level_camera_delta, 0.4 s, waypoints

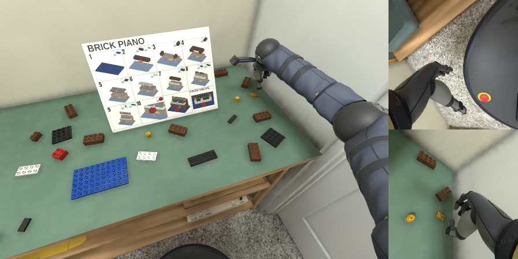R 267 468 630, 22 97 -4, 15 1 99, 15, tips 17 26 106, 17 68 108, 6 43 74, -10 40 66, -22 39 59. L -270 984 -105, 24 66 -71, 47 -72 -51, 96, tips 15 12 123, 21 -106 124, 4 -106 125, -13 -107 122, -28 -104 102. Base. Head -2 51. Camera 1329, 0 77 64, 100 0 0

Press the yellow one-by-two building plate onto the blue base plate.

R499530501500500500500t500501499i499500500m500500500r500500500l501500500 L500500500 B500500500
